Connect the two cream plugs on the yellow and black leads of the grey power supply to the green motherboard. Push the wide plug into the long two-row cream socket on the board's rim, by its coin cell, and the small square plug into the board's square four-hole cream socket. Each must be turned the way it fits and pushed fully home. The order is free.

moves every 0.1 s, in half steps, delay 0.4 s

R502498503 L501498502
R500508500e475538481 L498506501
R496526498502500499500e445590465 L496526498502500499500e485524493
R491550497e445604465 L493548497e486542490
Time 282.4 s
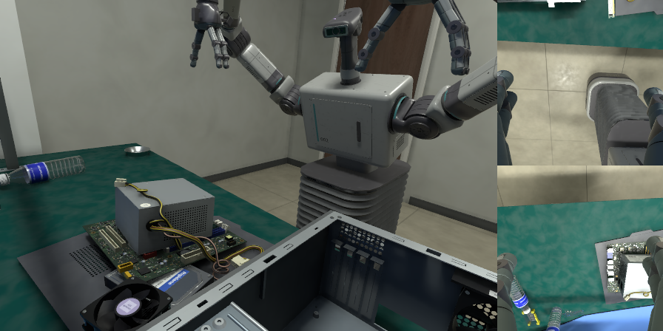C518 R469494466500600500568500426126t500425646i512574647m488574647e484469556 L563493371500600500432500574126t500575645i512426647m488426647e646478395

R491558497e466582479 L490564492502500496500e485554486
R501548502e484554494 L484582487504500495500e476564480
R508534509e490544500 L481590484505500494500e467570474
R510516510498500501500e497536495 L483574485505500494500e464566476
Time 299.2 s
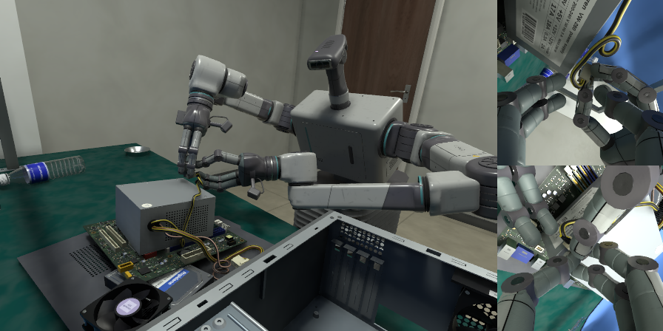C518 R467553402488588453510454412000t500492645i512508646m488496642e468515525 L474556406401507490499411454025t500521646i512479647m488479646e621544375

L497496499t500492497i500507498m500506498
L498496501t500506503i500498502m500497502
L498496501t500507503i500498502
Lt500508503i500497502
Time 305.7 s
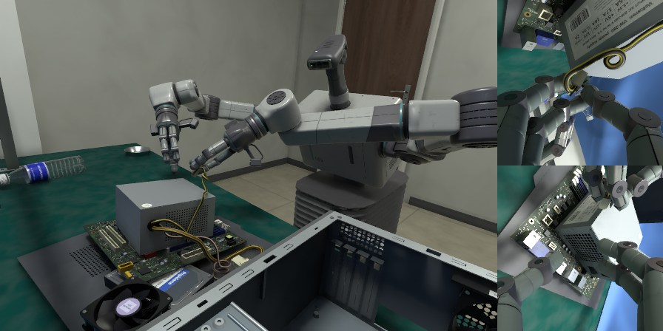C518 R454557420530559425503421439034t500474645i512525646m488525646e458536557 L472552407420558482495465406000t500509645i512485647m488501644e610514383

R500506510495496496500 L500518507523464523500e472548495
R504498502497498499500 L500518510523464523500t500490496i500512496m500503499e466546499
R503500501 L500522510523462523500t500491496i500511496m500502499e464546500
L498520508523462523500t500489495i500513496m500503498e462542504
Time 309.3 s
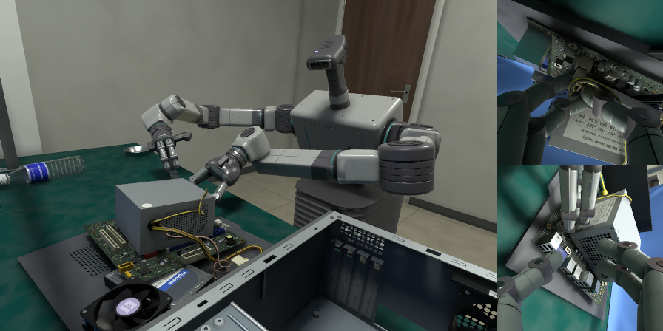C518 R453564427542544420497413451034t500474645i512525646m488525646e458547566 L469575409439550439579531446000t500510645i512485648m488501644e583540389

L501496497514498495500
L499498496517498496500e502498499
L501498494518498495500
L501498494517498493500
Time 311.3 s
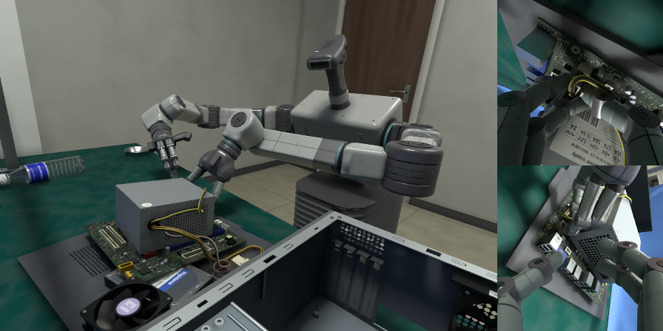C518 R453564427542544420497413451034t500474645i512525646m488525646e458547566 L468577407447575459583536459000t500509645i512485648m488502644e585540388

R517502510 L504496499t500473483i500528487m500515491
R525504519 L506492501500498500500i500528486
R530506526 L504488502502498496500t500476485i500527488m500512493
R534506528e505498525 L502486503504498492500t500481490i500522491m500507496
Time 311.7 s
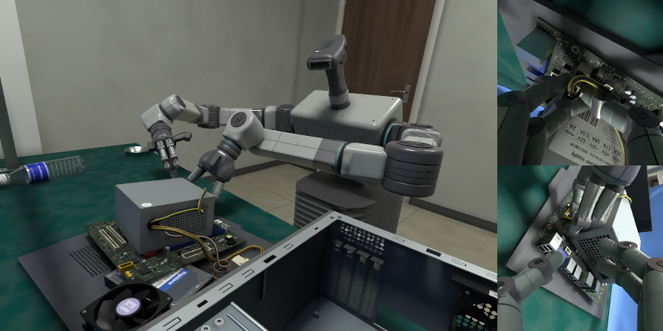C518 R453564427542544420497413451034t500474645i512525646m488525646e458547566 L468577407447575459583536459000t500508644i512485648m488504643e585540388

R535508527e504498524 L504488502507496485500t500487493i500517493m500503498
R535506527e504500524 L505492504508494483500t500489495i500516494m500502499
R533510526e505504521 L503496505509494482500
R526504521 L501494502508496483500
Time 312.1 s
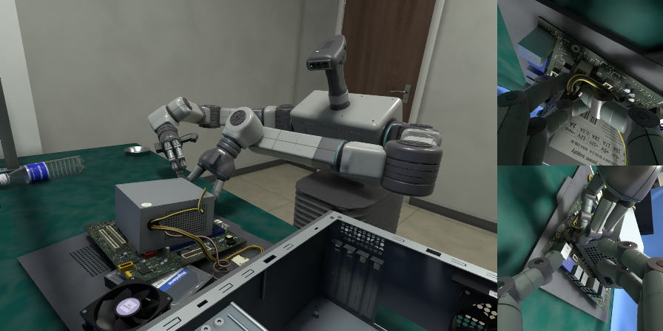C518 R457566431541544420497413451034t500474645i512525646m488525646e459548570 L468576407449576460585535460000t500508644i512485648m488505643e584540388

R523502516 L504492502506498488500
R514502510
hold
hold
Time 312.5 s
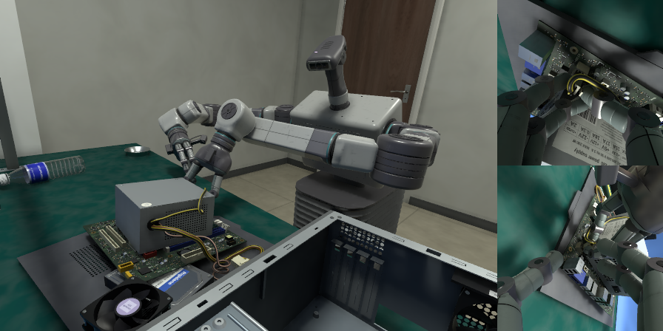C518 R464568436541544420497413451034t500474645i512525646m488525646e460547577 L469575408460584463590526465000t500508645i512484648m488503643e581538391

hold
hold
L500496500498498497500
L500498500497498495500
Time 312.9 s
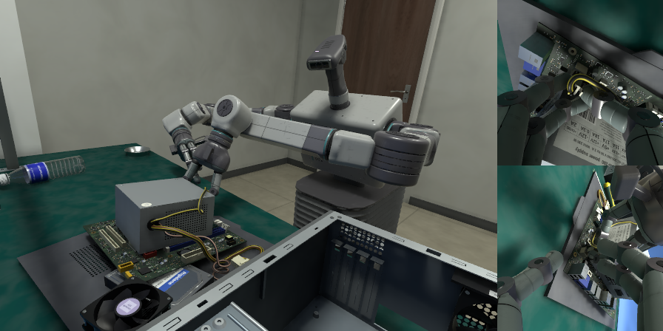C518 R465569438541544420497413451034t500474645i512525646m488525646e461547580 L469575408464586464591524465000t500508645i512484648m488503643e579537392

L499500503495498493500
L501500502494500495500
L501500502495500496500
L502502499
L503502501
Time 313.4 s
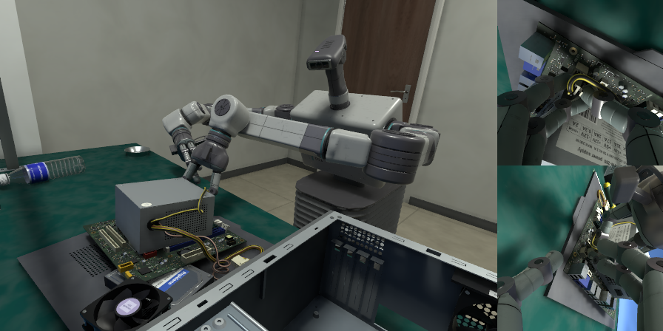C518 R465569438542544420497413451034t500474645i512525646m488525646e461547580 L469575408466586462592521466000t500508645i512484648m488503643e578536393

L501502502
hold
L502498503503500501500
hold
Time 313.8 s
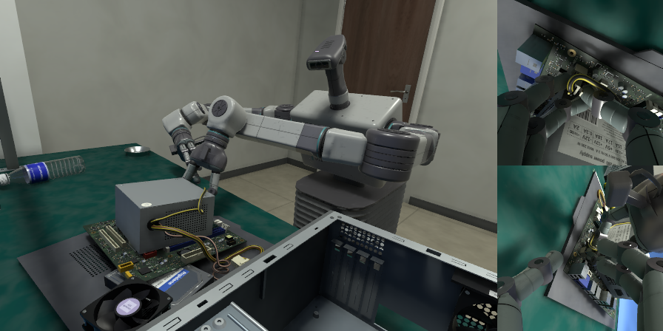C518 R465569438542544420497413451034t500474645i512525646m488525646e461547580 L468576409468586460592518466000t500508645i512484648m488503643e576536395

L504498502503500501500
L503498501
R503496501
hold
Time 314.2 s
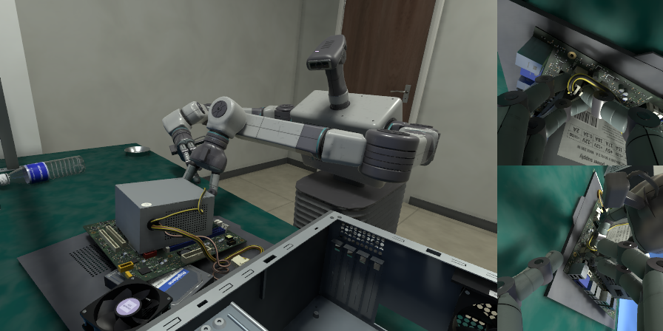C518 R465569438542544420497413451034t500474645i512525646m488525646e461547580 L468576409468586461592518466000t500509645i512484648m488503643e576536395

hold
L503498501503500501500
L502498499507500500500e497500502
L501498497512498497500t500486493i500517493m500505497
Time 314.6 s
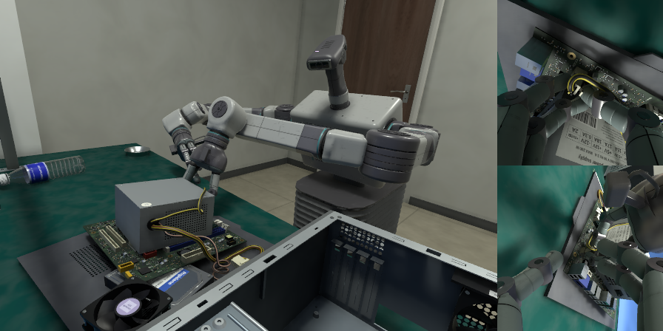C518 R465569438542544420497413451034t500474645i512525646m488525646e461547580 L468577409468587461592519466000t500509645i512484648m488503643e576536394

L501496497515498494500t500483491i500520492m500507496
L501498497518498495500t500484492i500519492m500506497
L502498496517500496500t500486493i500517493m500504498
L502498496514500495500
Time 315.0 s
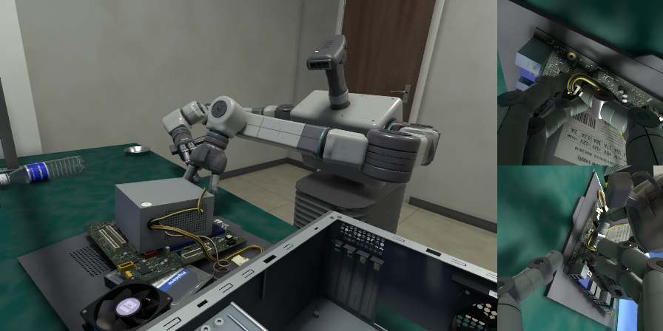C518 R465568438542544420497413451034t500474645i512525646m488525646e461547580 L468577409469588464592519467000t500508645i512484648m488503643e576536394

L502498496514500495500t500483492i500520492m500506497
L501498494515498494500t500480489i500522490m500509495
L501500494515498494500t500478487i500524489m500511494
L499500496514500495500t500476485i500527487m500513492
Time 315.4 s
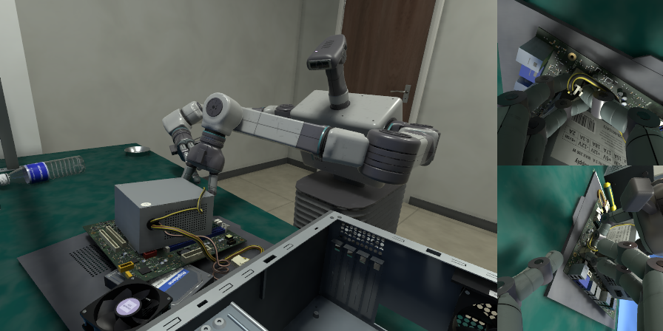C518 R465569438542544420497413451034t500474645i512525646m488525646e461547580 L468577408472593474593519469000t500508644i512484648m488503643e576536394

L499500496511500495500t500473483i500529486m500514491
L502502496509498496500
L502502496508498497500
L502502496508500497500
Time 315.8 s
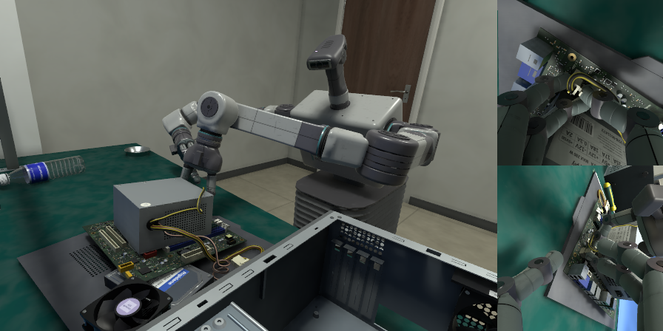C518 R465569438542544420497413451034t500474645i512525646m488525646e461547580 L468577408476596484594518472000t500508644i512484648m488504643e575537395

hold
hold
hold
hold
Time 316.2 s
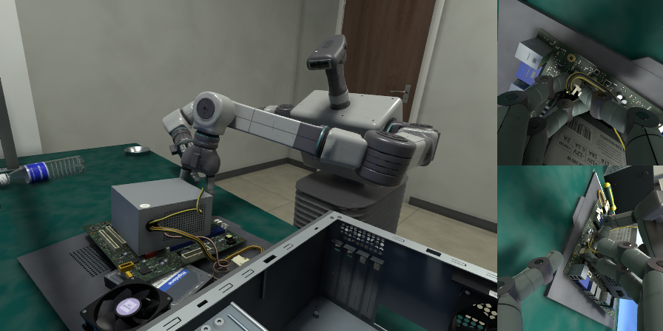C518 R465569438542544420497413451034t500474645i512525646m488525646e461547580 L468578407479597489595518473000t500507644i512484648m488505642e574538396

hold
L503498501
L502500499
L502502499
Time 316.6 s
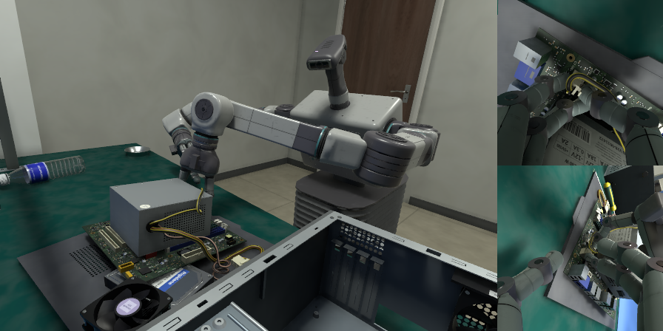C518 R465569438542544420497413451034t500474645i512525646m488525646e461547580 L468578407479597491595517473000t500507644i512484648m488505642e574538396

L503504501t500477486i500527487m500511493
L503504501t500474484i500529486m500513492
L502504499
L502506499
L502508499
hold
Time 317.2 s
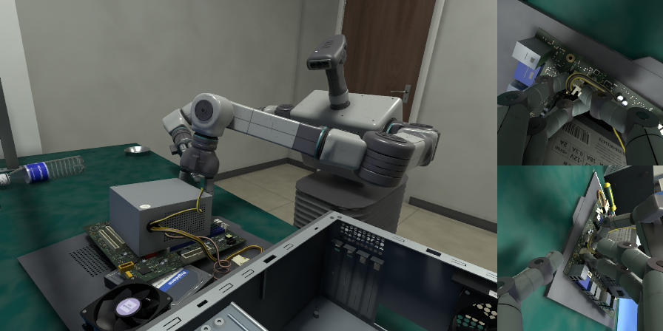C518 R466568438542544420497413451034t500474645i512525646m488525646e461547580 L468579407479597491595517473000t500507644i512484648m488505642e574539396

L503508501
hold
hold
L503510501
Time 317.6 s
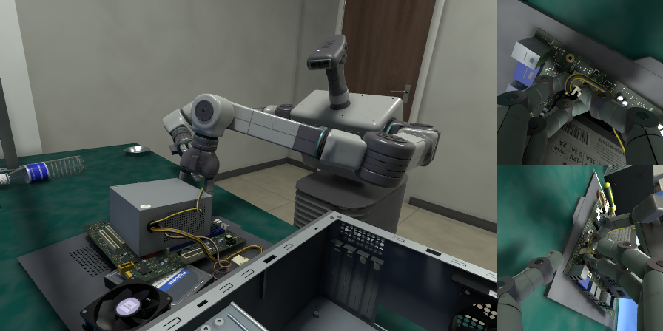C518 R466568438542544420497413451034t500474645i512525646m488525646e461547580 L468579407479597491595518473000t500507644i512484648m488505642e574539396

hold
L502512499
L502514499
L502516499
L502518499
L502520499
L502522499
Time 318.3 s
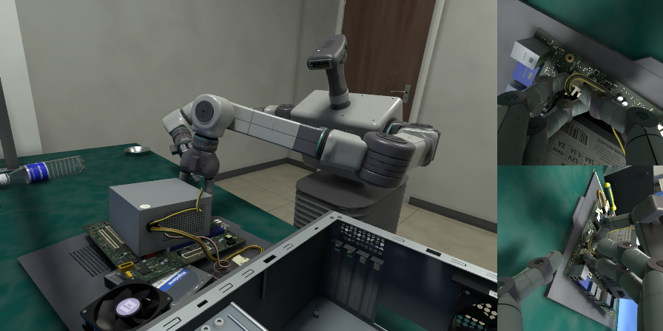C518 R466568438542544420497413451034t500474645i512525646m488525646e461547579 L468579407479597491595518473000t500506644i512484648m488505642e574539396

hold
hold
hold
hold
hold
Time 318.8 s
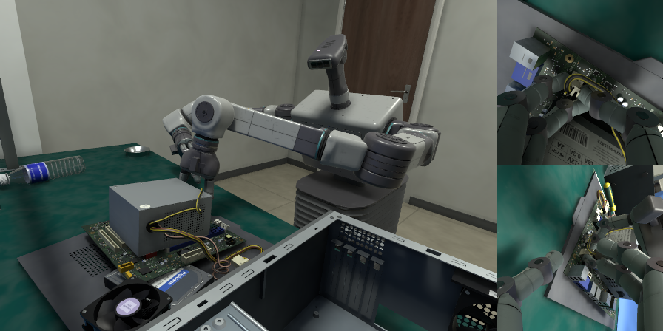C518 R466568438542544420497413451034t500474645i512525646m488525646e461547579 L468579407478597491595518473000t500506643i512483648m488505642e574540396

hold
hold
L503520501
L502522499
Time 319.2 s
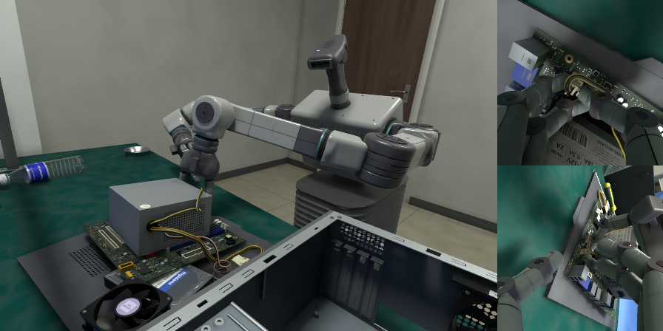C518 R466569438542544420497413451034t500474645i512525646m488525646e461547579 L467580407478597491594519473000t500506643i512483648m488505642e574540396

L503524498
L503526498
L503528498
L503530498
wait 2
L503524501
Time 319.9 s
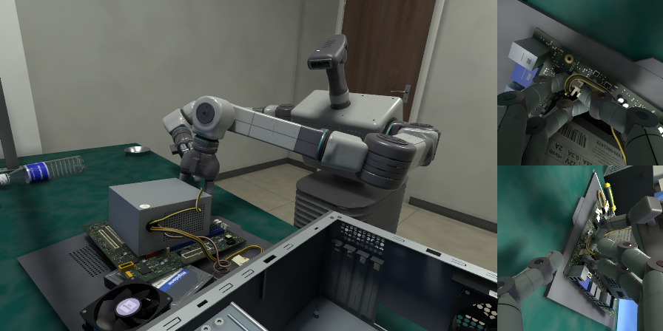C518 R466568438542544420497413451034t500474645i512525646m488525646e461547579 L467580407478597491594519473000t500506643i512483647m488505642e574540395

L503516501e490498507
L503508501
L506500501499498496500
L506494501
L504490502
L504490502
Lt500480488i500526489m500510494
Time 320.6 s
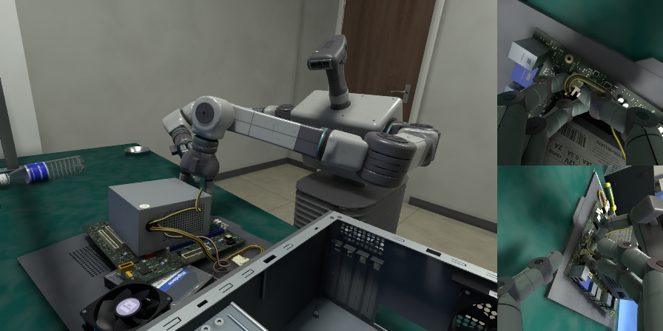C518 R466569438542544420497413451034t500474645i512525646m488525646e461547579 L467580407478597491594519473000t500506643i512483647m488505642e574539395

Lt500485492i500522492m500505497
Lt500487493i500520492m500504498
Lt500484491i500523491m500507496
Lt500481489i500525489m500510495
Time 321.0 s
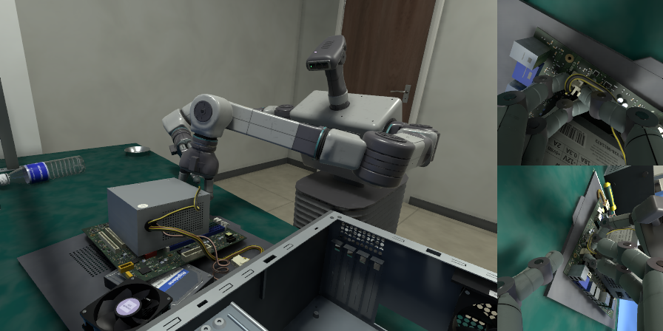C518 R465568438542544420497413451034t500474645i512525646m488525646e461547580 L467579407480598491595517474000t500506644i512483648m488505642e574538396

Lt500478487i500527488m500512493
Lt500476484i500529486m500514491
L503500501t500475483i500530485m500514491
L503502501
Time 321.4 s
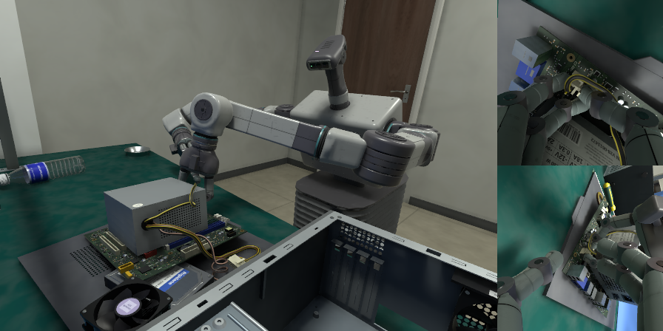C518 R466568438542544420497413451034t500474645i512525646m488525646e461547580 L468578407480598491595517473000t500507644i512483648m488503643e574538396

Lt500475484
hold
hold
hold
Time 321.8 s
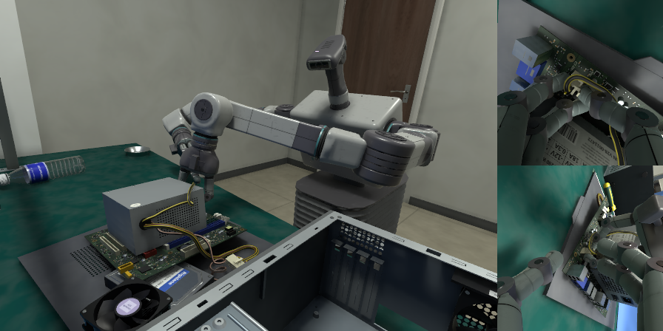C518 R466568438542544420497413451034t500474645i512525646m488525646e461547580 L468578407480598491595517473000t500506643i512483648m488505642e574538396

hold
hold
Rt500504500i500496500m500496500 Lt500480487i500527488m500509494
Lt500495496i500514494m500494501
